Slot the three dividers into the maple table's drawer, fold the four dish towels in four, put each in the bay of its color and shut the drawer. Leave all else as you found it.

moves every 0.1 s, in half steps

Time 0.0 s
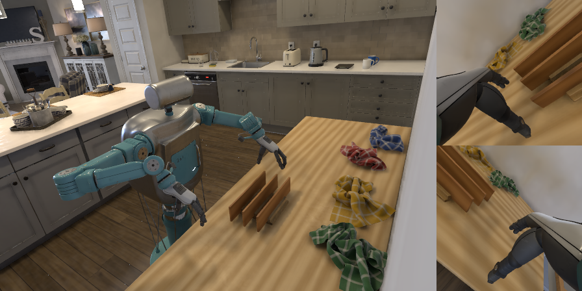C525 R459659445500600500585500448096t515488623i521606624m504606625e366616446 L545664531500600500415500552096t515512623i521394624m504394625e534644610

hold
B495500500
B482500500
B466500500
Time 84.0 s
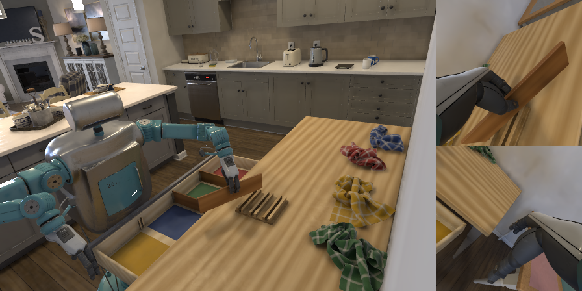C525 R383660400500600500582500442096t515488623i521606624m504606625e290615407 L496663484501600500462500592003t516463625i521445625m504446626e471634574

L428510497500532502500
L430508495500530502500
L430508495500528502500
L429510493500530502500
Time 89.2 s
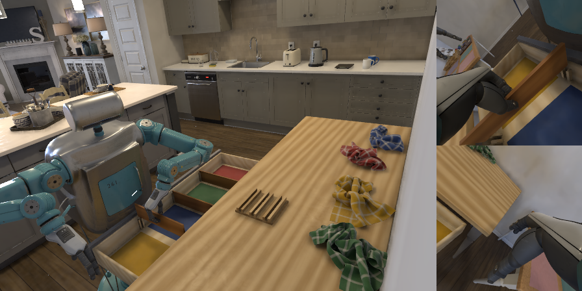C525 R383659400500600500582500442096t515488623i521606624m504606625e290615407 L416690485503600506564494577003t515463625i521445625m503446625e465653561

L500510500
L500508500
hold
L500502500
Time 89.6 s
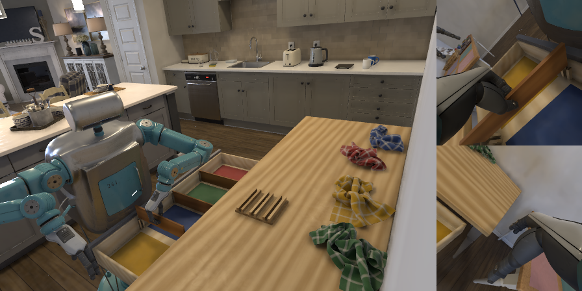C525 R383659400500600500582500442096t515488623i521606624m504606625e290615407 L416692485503600506564494577003t515463625i521445625m503446625e465654561

hold
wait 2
L500500500
L500502500
L500506502
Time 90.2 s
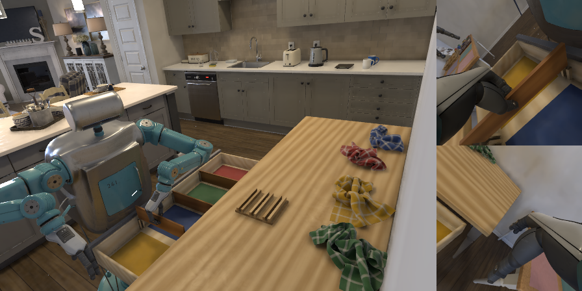C525 R383659400500600500582500442096t515488623i521606624m504606625e290615407 L416692485503600506564494577003t515463625i521445625m503446625e465654562

L500508502498500498500
L500510500
L500510500
L500510500
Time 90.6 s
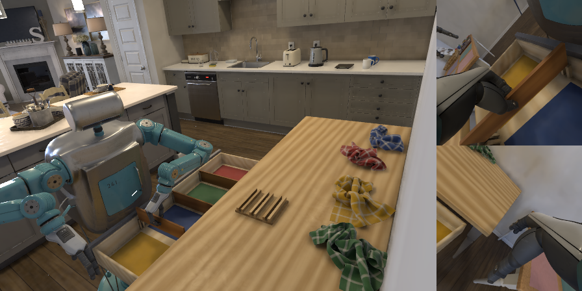C525 R383659400500600500582500442096t515488623i521606624m504606625e290615407 L416694485504600505564494577003t515463625i521445625m503446625e464655563

L502510500
L500510500
L500512500
L500512500
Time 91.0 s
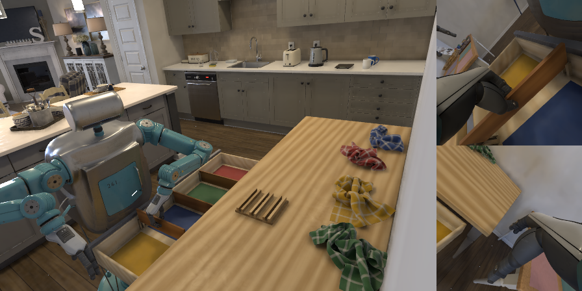C525 R383659400500600500582500442096t515488623i521606624m504606625e290615407 L417697485504600505564494577003t515463625i521445625m503446625e464656563

L500510500
L500510500
L500510500
L500510500
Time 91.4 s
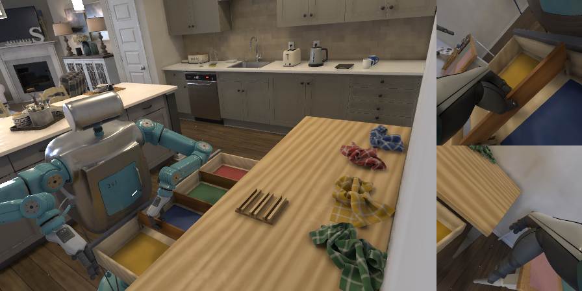C525 R383659400500600500582500442096t515488623i521606624m504606625e290615407 L417699485504600505563494577003t515463625i521445625m503446625e463657563

L500512500
L500512500
L500510500
L500510500e500498500
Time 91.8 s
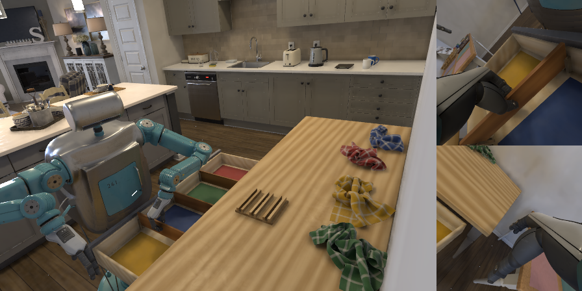C525 R383659400500600500582500442096t515488623i521606624m504606625e290615407 L417701485504600505564494577003t515463625i521445625m503446625e463658564

L500510500
L500510500500498500500
L498512500
L500512500
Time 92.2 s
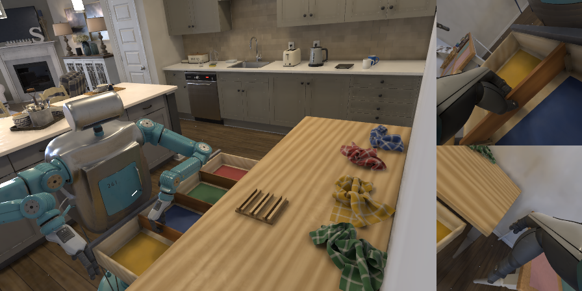C525 R383659400500600500582500442096t515488623i521606624m504606625e290615407 L416704485504600505563494578003t515463625i521445625m503446625e463659564

L500510500
L500510500
L500510500
L500510500
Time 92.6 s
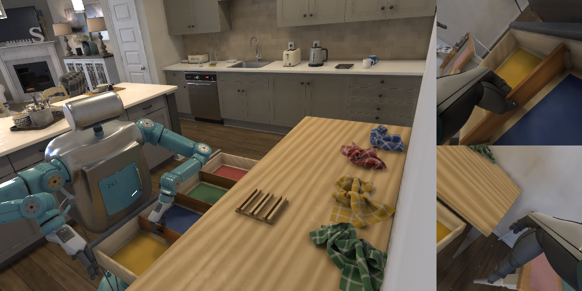C525 R383659400500600500582500442096t515488623i521606624m504606625e290615407 L417707485504600505563494578003t515463625i521445625m503446625e462660565

L500512500
L500512500
L500510500
L500500500
